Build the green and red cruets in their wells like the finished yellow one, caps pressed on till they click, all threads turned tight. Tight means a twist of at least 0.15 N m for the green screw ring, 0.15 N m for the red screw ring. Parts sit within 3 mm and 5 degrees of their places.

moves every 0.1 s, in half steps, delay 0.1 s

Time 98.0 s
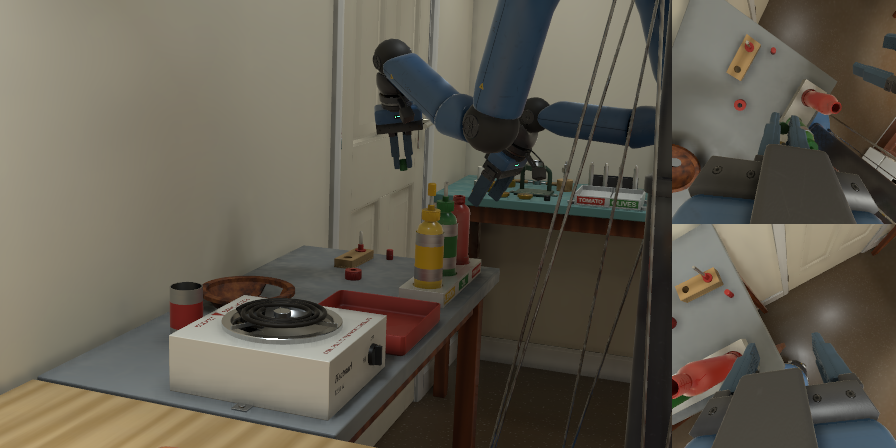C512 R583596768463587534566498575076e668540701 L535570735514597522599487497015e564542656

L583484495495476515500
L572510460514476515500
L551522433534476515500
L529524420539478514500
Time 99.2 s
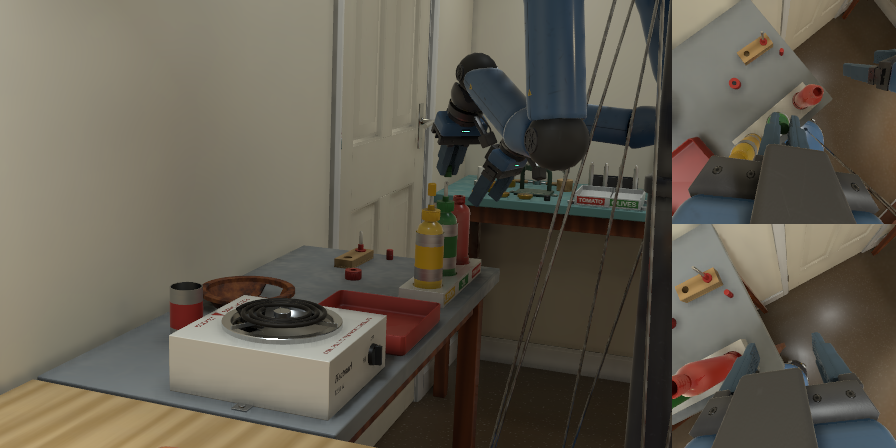C512 R583596769463587534566499575076e668540701 L554572716486587548596500529015e583543614

hold
hold
L500500500
hold
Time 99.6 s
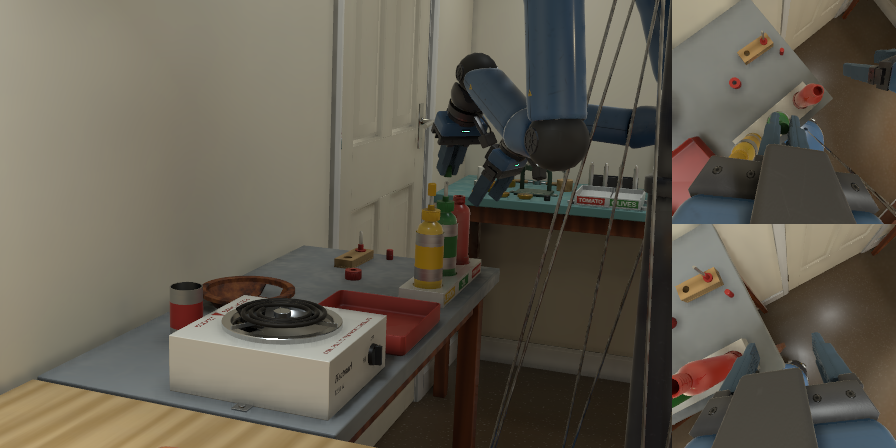C512 R583596768463587534566498575076e668540701 L554572716486587548596500529015e583543614

hold
hold
L501502497
L498504497500498500500
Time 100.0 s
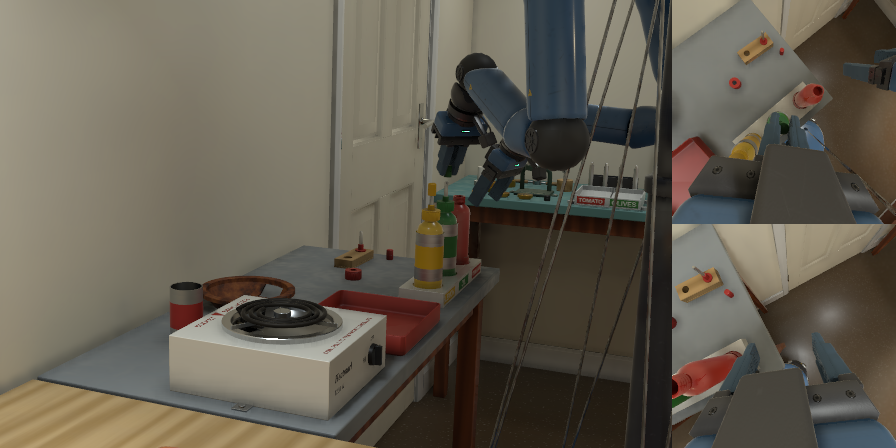C512 R583596768463587534566498575076e668540701 L554572716486587548596500529015e583543614

L498508497
L499510498
L500514500
L500516500
